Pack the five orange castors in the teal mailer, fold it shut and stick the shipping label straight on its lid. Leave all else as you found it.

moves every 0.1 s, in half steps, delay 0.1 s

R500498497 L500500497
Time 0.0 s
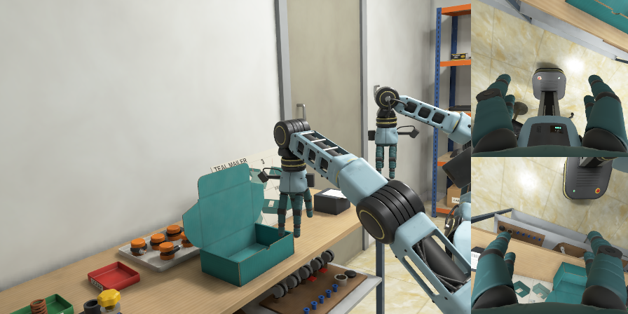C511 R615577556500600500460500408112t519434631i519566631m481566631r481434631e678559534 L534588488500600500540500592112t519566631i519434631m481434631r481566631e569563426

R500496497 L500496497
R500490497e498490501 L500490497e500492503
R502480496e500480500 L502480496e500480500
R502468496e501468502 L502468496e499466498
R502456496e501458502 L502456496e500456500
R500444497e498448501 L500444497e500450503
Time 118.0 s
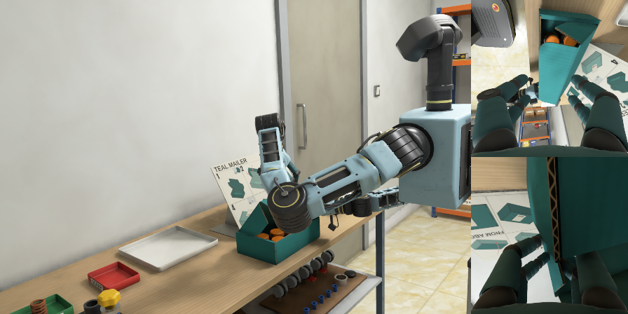C511 R554619606411509544455492411000t518494630i519507631m481507632r481494630e676605604 L533584561515592537421489561063t518540632i519460631m481461631r481539631e528572475

L532542573456508521500e498438622
Rt500509497i500475484r500516492 L529546565461508520500e507442610
L525544556467506519500e512448594
L519536541476504515500e513460567
Le509474540
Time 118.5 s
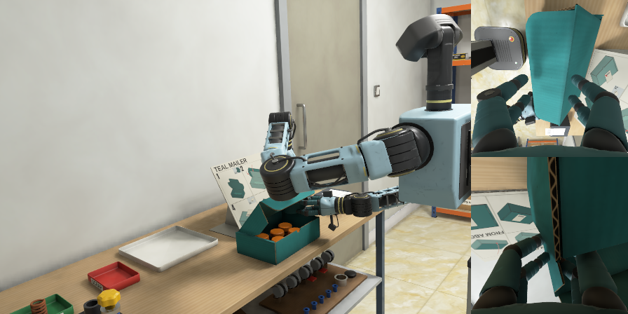C511 R554619606411509544455492411000t518493630i519507631m481507632r481494630e676605604 L539592575503600507426498567063t518540632i519460631m481461631r481539631e528561499

hold
L503502500
hold
hold
L496520505499502498500
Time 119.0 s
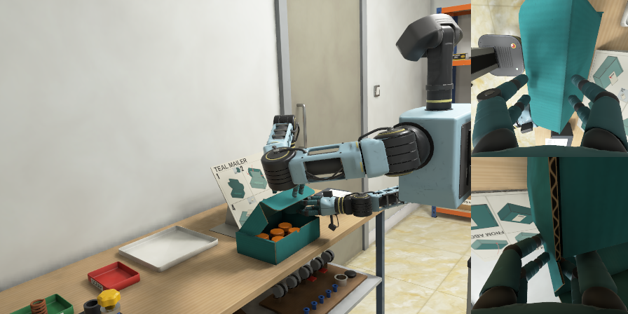C511 R554619606411509544455492411000t518493630i519507631m481507632r481494630e676604604 L540595578499600501427499568063t518540632i519460631m481461631r481539631e529558504

Rt500508497i500481489m500477486r500512495 L493538507
Rt500503499i500493497m500492496r500504498 L493538507
Rt500499500i500501500m500501500r500499500
Rt500496500i500503500m500503500r500497500 L500508500500500500500
Rt500495500i500504499m500504499r500495500 Lt500500499
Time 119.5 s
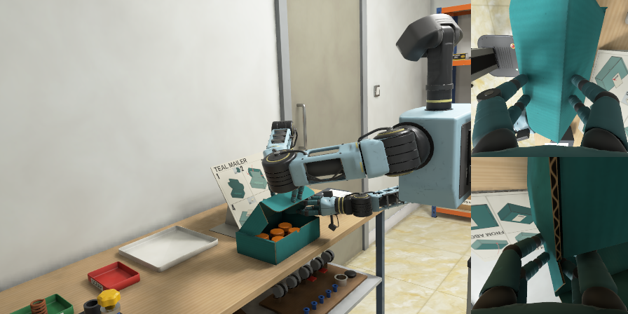C511 R554620606411509544455491411000t518492630i519509631m481509632r481493630e676605604 L539600579500600500427500568064t518540632i519460631m481460631r481540631e529559504

Rt500496500m500503499
Rr500497500 Li500501500
Rt500499500r500499500 Lt500499500
R502498496t500493500i500507500m500508500r500494500 L500502500
R511496488498502501500t500492501i500507501m500507500r500494501 L497510502r500499500
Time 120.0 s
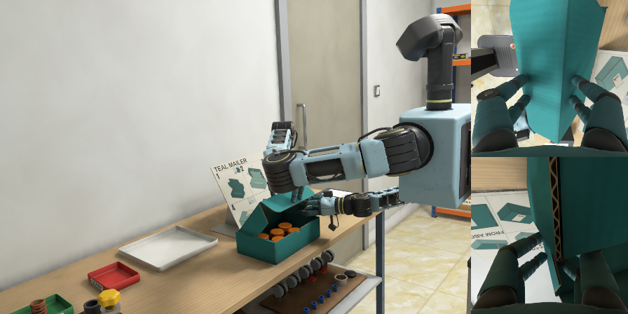C511 R554619606411508544455491411009t518487630i519512630m481513631r481488630e676605604 L539600579500600500427500568063t518540631i519460631m481460631r481540631e529560504

R523492477t500492501r500494501 L492518506
R546490461t500498501r500496501 L491522509
R566488451t500501500 L491524509m500501499
R587490453 L496524505501500502500
R598488465e576482507 L502524499506500505500i500502500r500498500
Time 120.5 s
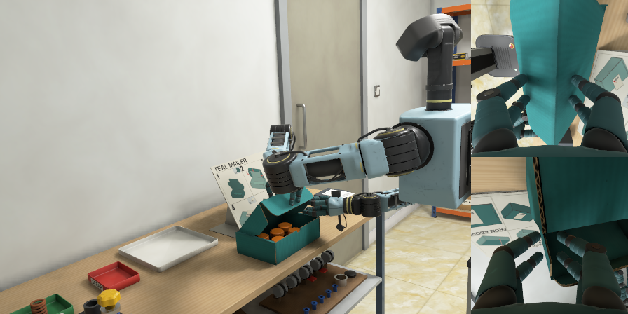C511 R562618600411509545455490411022t518480631i519519631m481519631r481482631e681605602 L537603581500600500427500568064t518540631i519459631m481460631r481540631e530560505

R597492488e578470516 L509530491512500514500i500503500m500502500
R589494511505500497500e572460525 L514536485519500521500t500497500i500505500m500505500r500495500
R575498530515500490500e562452529 L516538484525500529500t500493500i500510500m500510500r500491500
R566502544525502483500e553448534 L514540485529500531500
R556504548533502477500 L512540486530500533500
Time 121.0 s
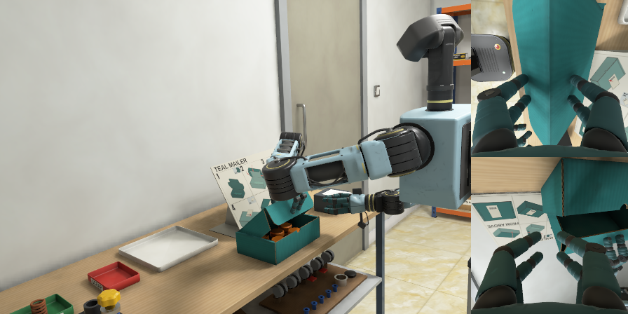C511 R580617600411510545455495411022t518481631i519519631m481519631r481481631e696599605 L539609579487599511428483567058t518537631i519462631m481463631r481537631e529563500

R550506550538502473500 L512540489533500533500
R545506549540502470500 L510540490532500531500
R542506549541500468500 L509538491530500528500
R540506550541500468500 L507534493524500524500
R540506550540500470500 L507530493517500517500i500502500m500502500r500498500
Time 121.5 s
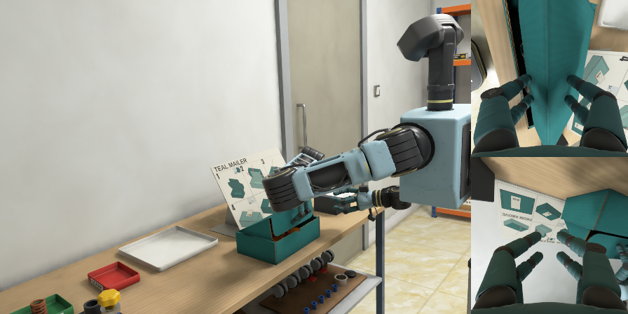C511 R590618610414515548456527414022t518481631i519519631m481519631r481481631e704589612 L540616578466589532435454561051t518533631i519466631m481467631r481533631e528568491

R537504545536502472500 L507520493505500504500i500501500m500501500r500499500
R532504539532502475500 L507510493490500490500t500501500i500499500m500499500r500501500
R524502530526502482500 L507502493481500479500t500503500i500496500m500496500r500504500
R518502522520500486500 L507498493476500476500t500504500i500496500m500496500r500504500
R511502512 L505498494481500479500
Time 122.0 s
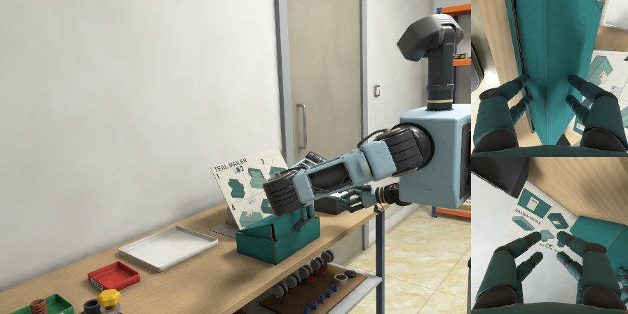C511 R596619619417518553463553424022t518481631i519519631m481519631r481481631e708581615 L542619577468590531435455561057t518536631i519463631m481464631r481536631e528570490

Li500499500
R503500500
R502498499502502499500
Lt500499500
hold
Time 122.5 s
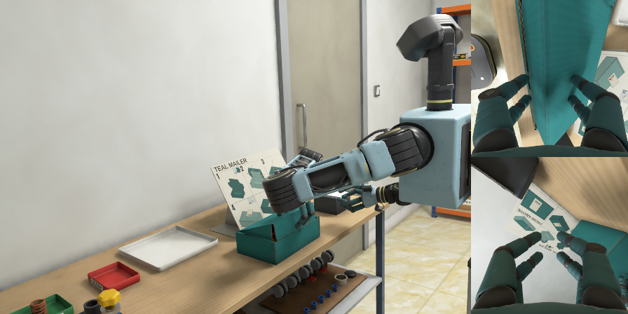C511 R597620620417518553465557426022t518481631i519519631m481519631r481481631e709580615 L542619576474593525432464564060t518539631i519462631m481463631r481539631e528569491

R500500497500500500500 Lr500498500
Lt500498500
R502500499 L503502498499500498500t500501500i500497500m500497500r500501501
R505498504505500497500 L507506495493498493500
R510498510510500490500 L510512493487496485500t500505501i500495500m500495500r500505501
R515500518517500486500 L513518491481496479500
R520502525522500482500 L514520488479498478500t500507500i500495500m500494500r500507500
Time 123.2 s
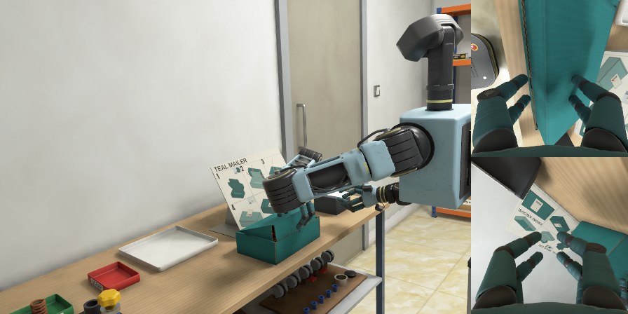C511 R598619621418519554466559427022t518481631i519519631m481519631r481481631e709579615 L543619576476595522430468564065t518541631i519459631m481460631r481541631e528569492

R529504534528500478500 L514524488481500479500t500506500i500496500r500506500
R533504540535500473500 L512526489485500482500t500507500i500495500m500495500r500507500
R539506546538500471500 L510528490489500488500t500505500r500506500
R541506547540500470500 L509530491
R542506549540500470500 L505528494
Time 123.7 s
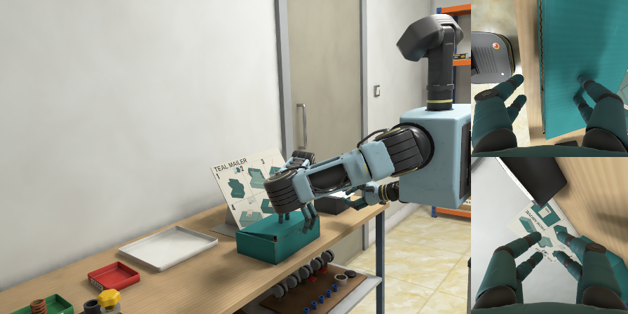C511 R603620628421520558477577441022t518481631i519519631m481519631r481481631e711574617 L546624574489599511427484566081t519550631i519453631m481453631r481549631e529570495

R542506549541500468500 L504524495t500498500i500504500m500504500r500496500
R542506549541500468500 Lt500492500i500512500m500511500r500487500
R541506547541502468500 L502506496t500486501i500520500m500519500r500479500
R541506547540502470500 L502486496t500486500i500516499r500478500
R538504544539502472500 L500466497t500491500i500505500m500505500r500486500
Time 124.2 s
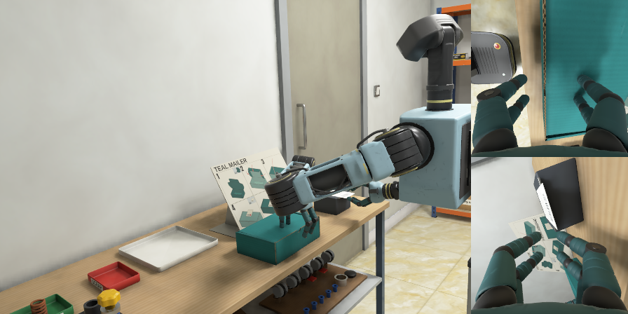C511 R612622638425520563496594465022t518481631i519519631m481519631r481481631e714567618 L546627573489599510427485566069t519548631i519462632m481462631r481547631e530572494

R532504539534500476500 L497452500t500499500i500495500m500495500r500496500
R526502530528500480500 L497444502t500510500i500482500m500483500r500514500
R517502517 L498458501m500484500
hold
R503500500
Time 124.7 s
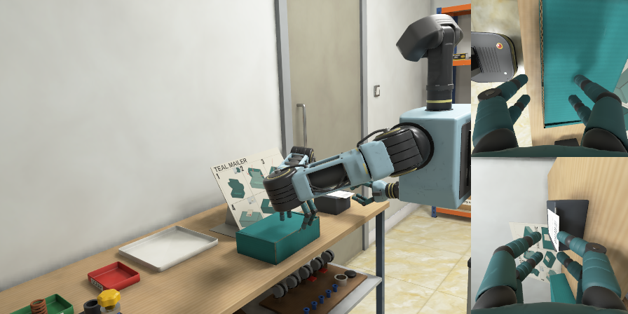C511 R618623646428517567511598487022t518481631i519519631m481519631r481481631e715564618 L546619574490599509427486566073t519546631i519457631m481457631r481543632e529569495

hold
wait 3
R499498496
L498500497
R498498497
hold
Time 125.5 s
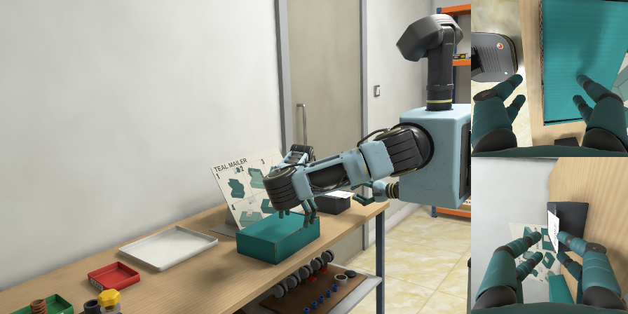C511 R618623646428517568512599488022t518481631i519519631m481519631r481481631e715564618 L546618574490599509427486567080t519548631i519452631m481452631r481547631e529568495

hold
R500498497
hold
R500500497
R495508503505500504500
R488518511510500508500t500505500i500496500m500495500r500504500
R481526518515500511500t500503499i500494498m500494498r500505498
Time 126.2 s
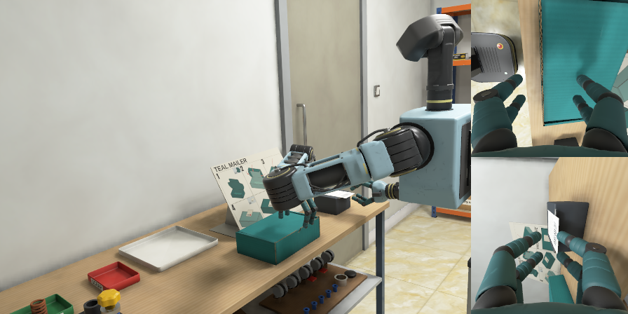C511 R618623646428517568512599488022t518481631i519519631m481519631r481481631e715565618 L545618573490599509427486567080t519548631i519452631m481452631r481547631e529568495

R479528522515500514500t500504500i500497500m500496500r500503500
R476522524512502511500t500503499i500496499m500496499r500504499
R476512522509502509500t500499501i500501501m500501501r500499501
R482504515t500502499i500495499m500495499r500504499
Rt500500501i500501501m500501501r500499501
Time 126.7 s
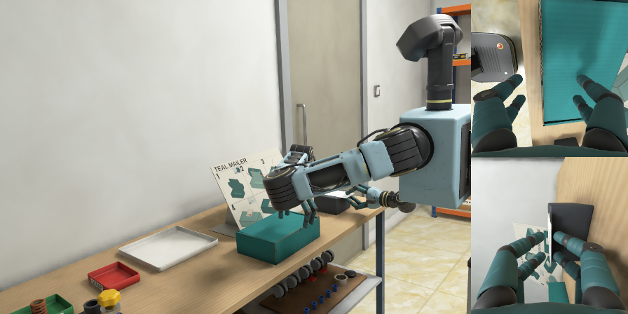C511 R613628652428504569503600497013t518485631i519514631m481514631r481486631e711575617 L545618574490599509427486567080t519548631i519452631m481452631r481547631e529568495

Rm500501500
Rt500504501i500496501m500496501r500503501
Rt500505500i500495500m500495500r500505500
Rt500506500i500494500
Rt500506500i500494500m500494500r500506500
